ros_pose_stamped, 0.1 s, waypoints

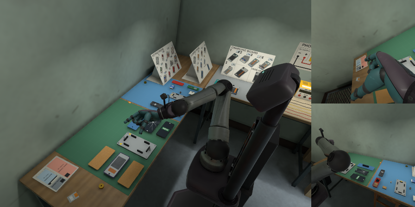R 439 193 343, 23 91 -34, 94 -30 -18, 72, tips 15 -12 123, 15 106 124, 6 43 74, -10 40 66, -21 39 60. Base. Camera 46 741 1012, 36 -70 -62, -87 -49 5
pose: {position: {x: 0.4385, y: 0.1933, z: 0.3425}, orientation: {x: -0.691, y: -0.441, z: -0.416, w: 0.394}}
gripper: {position: 0.0718}
thumb: {thumb_x: 0.0151, thumb_y: -0.0123, thumb_z: 0.1230}
index: {index_x: 0.0154, index_y: 0.1055, index_z: 0.1238}
middle: {middle_x: 0.0060, middle_y: 0.0434, middle_z: 0.0742}
ring: {ring_x: -0.0098, ring_y: 0.0399, ring_z: 0.0662}
little: {little_x: -0.0215, little_y: 0.0390, little_z: 0.0598}
base: {forward: 0.0000, left: 0.0000, turn_left: 0.000}

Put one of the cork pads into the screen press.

pose: {position: {x: 0.5390, y: 0.2507, z: 0.2608}, orientation: {x: -0.688, y: -0.433, z: -0.419, w: 0.404}}
gripper: {position: 0.0708}
thumb: {thumb_x: 0.0149, thumb_y: -0.0120, thumb_z: 0.1231}
index: {index_x: 0.0156, index_y: 0.1056, index_z: 0.1242}
middle: {middle_x: 0.0060, middle_y: 0.0434, middle_z: 0.0741}
ring: {ring_x: -0.0098, ring_y: 0.0402, ring_z: 0.0661}
little: {little_x: -0.0213, little_y: 0.0390, little_z: 0.0597}
base: {forward: 0.0001, left: -0.0002, turn_left: 0.000}
